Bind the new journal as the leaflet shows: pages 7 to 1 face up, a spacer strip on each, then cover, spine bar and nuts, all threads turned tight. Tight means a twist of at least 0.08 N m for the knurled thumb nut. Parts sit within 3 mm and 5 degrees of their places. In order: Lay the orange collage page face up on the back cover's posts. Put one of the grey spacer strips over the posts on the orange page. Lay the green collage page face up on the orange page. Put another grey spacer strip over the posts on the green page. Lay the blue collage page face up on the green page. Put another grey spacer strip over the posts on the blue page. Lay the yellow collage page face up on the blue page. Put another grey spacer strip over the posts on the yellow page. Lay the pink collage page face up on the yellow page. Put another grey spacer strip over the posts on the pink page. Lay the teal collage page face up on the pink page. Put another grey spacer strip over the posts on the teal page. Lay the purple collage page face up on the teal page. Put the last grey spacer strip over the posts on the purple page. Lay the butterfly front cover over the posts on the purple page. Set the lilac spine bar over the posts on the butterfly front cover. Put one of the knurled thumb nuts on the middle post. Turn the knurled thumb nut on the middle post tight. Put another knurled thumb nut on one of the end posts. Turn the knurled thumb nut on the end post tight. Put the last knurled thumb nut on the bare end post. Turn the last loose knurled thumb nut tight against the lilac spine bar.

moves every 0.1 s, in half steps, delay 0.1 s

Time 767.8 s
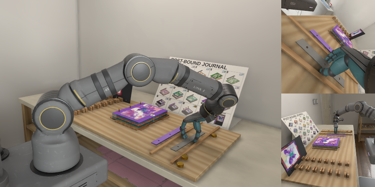C516 R551598450500600500426500567029t513518605i518560605m504560605e499530418

Rt500501500
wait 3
Rt499501499
hold
Rt500506500i500495500m500495500
Rt500504500
Rt500504500i500494500m500495500
Rt500504500i500493500m500495500
Ri500493499m500495500
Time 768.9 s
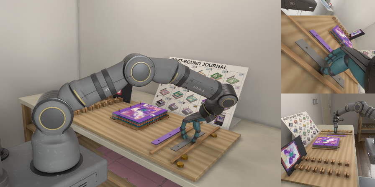C516 R551598450500600500426500567022t513523604i518559606m504556605e499530418

Rt500503500i500491499m500495500
Rt500504500i500491499m500500499
Rt500505500i500499500
Rt500505500
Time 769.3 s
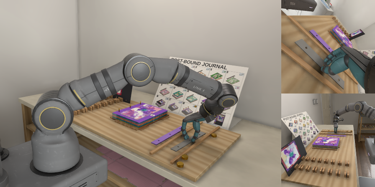C516 R551598450500600500426500567015t513525605i518552606m504553606e499530418

Rt500506499
Rt500507499
hold
Rt500503500i500497499m500501500
Rt501505499i500494499m500499500
Rt501507497i500493498
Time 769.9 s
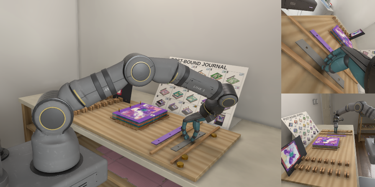C516 R551598450500600500426500567012t512529605i518553606m504554605e499530418

hold
Rm500499499
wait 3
R500504500500500500500
hold
R500498500
R500490500
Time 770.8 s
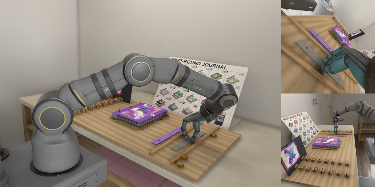C516 R551598450500600500426500567011t512529604i518551605m504553604e499530418

R501478494
R504468488
R509468473m500499500
R515478457t500501500
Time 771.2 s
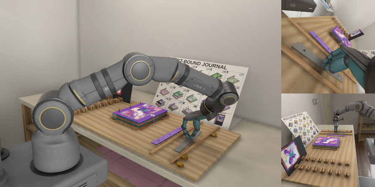C516 R551596449500600500426500567002t513535602i518547604m504553604e499529418

R515488453t499497502i500499501m500498501
R512496466t499498502m500497501
Rt500499502i500498501m500497501
R501500494t500502500i500496500m500496500
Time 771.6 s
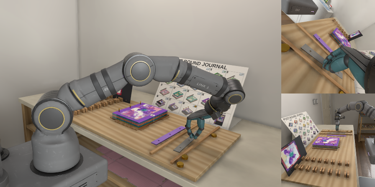C516 R553593443500600500426500567002t513534604i518546605m504551605e500529415

Rt500504500i500496500m500495500
Rt500503500m500495500
Rt500499500i500499500m500499500
Rt500492500i500511501m500506500
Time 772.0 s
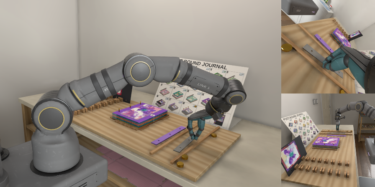C516 R553593442500600500426500567000t512535605i518544606m504546605e500529415

Rt500486500i500513500m500512500
Rt500485500i500515499m500513500
Rt500490500i500509499
hold
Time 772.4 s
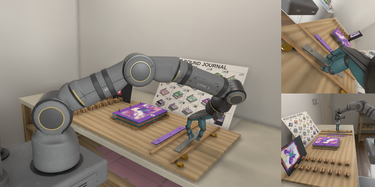C516 R553593442500600500426500567015t512526605i518553606m504554605e500529415

hold
hold
R500498500
R500480500
R500454500
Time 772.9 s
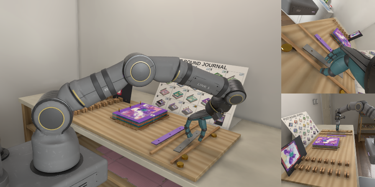C516 R553593442500600500426500567029t512519605i518560605m504560605e500529415

R500450500
R500464500
hold
R500494500
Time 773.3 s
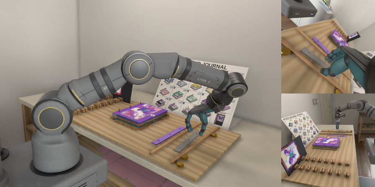C516 R553587442500600500426500567029t512519605i518560605m504560605e499527414

hold
hold
R489524531500486500500
R481544555500474500500
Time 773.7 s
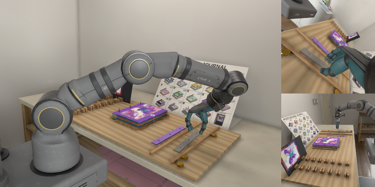C516 R553586442500600500426500567029t512519605i518560605m504560605e499527414

R481544555500474500500
hold
R494510513
hold
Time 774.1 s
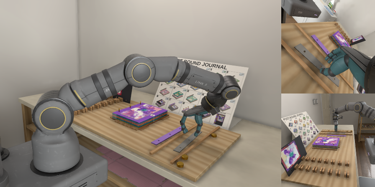C516 R551592449500600500418500558029t512519605i518560605m504560605e500530418

hold
hold
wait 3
R501516502
R503534501
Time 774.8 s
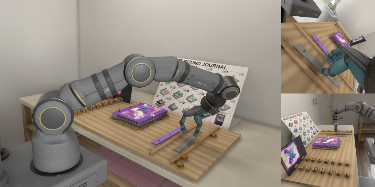C516 R551592450500600500418500557029t512519605i518560605m504560605e500530419

R503540501
R501534502
R500520500
hold
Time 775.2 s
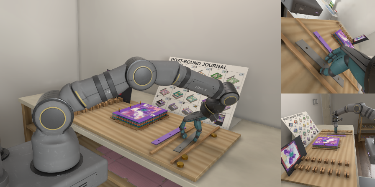C516 R551598450500600500418500557029t512519605i518560605m504560605e501533419

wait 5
Rt501502500i499499500m500499500
Rt500506500i500495500m500495500
hold
Rt500507500i500494500m500495500
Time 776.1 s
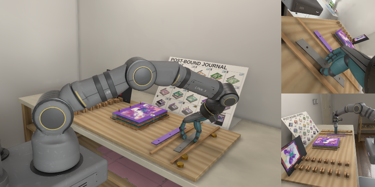C516 R551598450500600500418500557028t512519605i518560605m504559605e501533419

Rt501507499i500495500m500495500
Rt501508499i500495500m500495500
Rt501509499i500494500m500495500
Rt501504499i500499500m500499500
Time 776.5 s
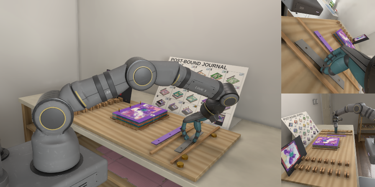C516 R551598450500600500418500557018t512522605i518553606m504553606e501533419

Rt501508498i500497499m500499499
Rt501508497i499496498m500498498
Rt501508498i499495498m500497499
hold
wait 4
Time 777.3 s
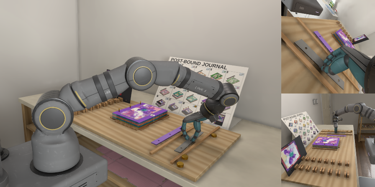C516 R551598450500600500418500557011t513526604i517549604m503551605e501533419

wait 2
R500494500
R500482500
R502472489
R504466476
R508474457
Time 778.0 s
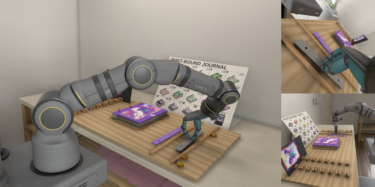C516 R551596449500600500418500557011t513526604i517549605m503551605e500532419

R510484441
R512494430
R513498428
R512498426
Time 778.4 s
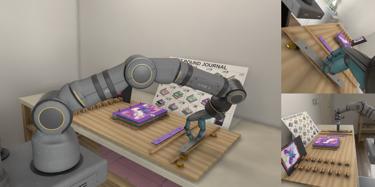C516 R553593440500600500418500557011t513527604i517549605m503551605e500531415

R512500426
R512500426
R513502428
R512508433
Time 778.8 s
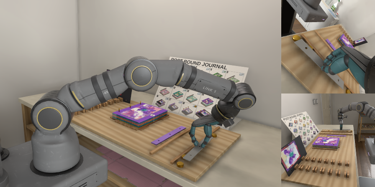C516 R555593428500600500418500557011t513527604i517549605m503551605e501531410

R510516441
R508526461
R504532481
hold
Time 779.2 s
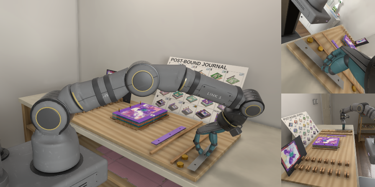C516 R556596419500600500418500557011t513527604i517549605m503551605e503533406

R499514498
hold
R500502500
hold
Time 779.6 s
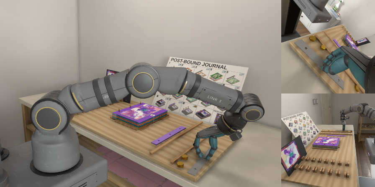C516 R556598419500600500418500557011t513526604i517549605m503551605e503535406

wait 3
Rt500506498i500499499m500499499
Rt500500499i501504501m500503500
Rt500494500i501509501m500507500
Rt500492501i500510501m500508501
Rt500492500i500510500m500507500
Rt500494500i500504500m500503500
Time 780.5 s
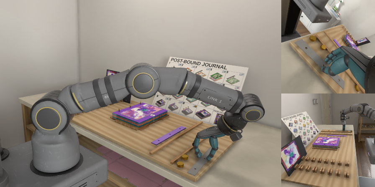C516 R556598419500600500418500557021t513523604i518556605m503557605e503535406

Rt500498500
hold
R498484501
R498460501
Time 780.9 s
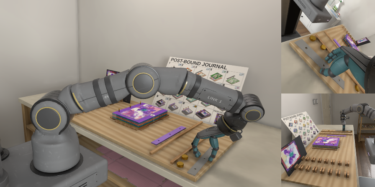C516 R556598419500600500418500557030t513518604i518561605m503560605e503535406

R500450500
R500460500
hold
hold
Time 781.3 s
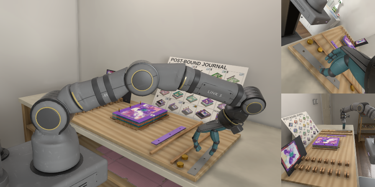C516 R556592419500600500418500557029t513518604i518560605m503560605e503533406

hold
hold
hold
Rt500497501i499504501m500497498
Rt500489502i498513502m500486489
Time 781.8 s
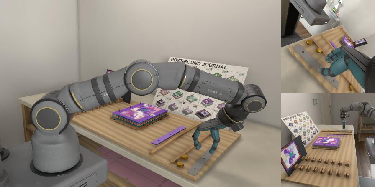C516 R556591419500600500418500557030t513518604i518561605m503560605e502532406

Rt500479500i496522500m501478474
Rt500476498i496523497m502481467
Rt500482497m501491474
Rm501498483
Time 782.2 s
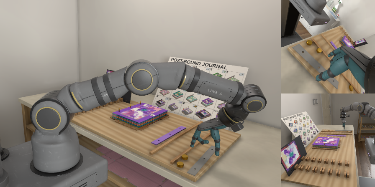C516 R556591419500600500418500557052t512496605i514585605m505537575e502532406

hold
Rm500500496
hold
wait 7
R503510501500502500500t501504501i500497501
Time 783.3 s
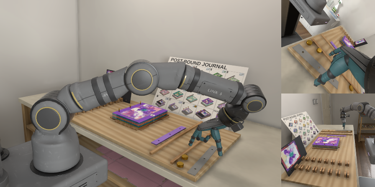C516 R556591419500600500418500557060t512490603i513589604m505536563e502532406

R506520501t501509499i500489497
R506522501t501513495i500484490
Rt500514489i500486487
Rt499512488i500490490
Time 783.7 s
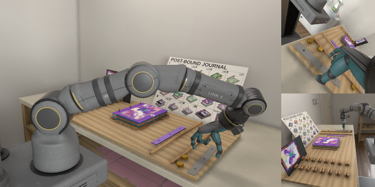C516 R557594419500600500419500558041t514501601i513573598m505536563e503534406

Rt500511492i501491496
Rt500509496i500497499
Rt500502499i500496500
Rt500502499i500499500
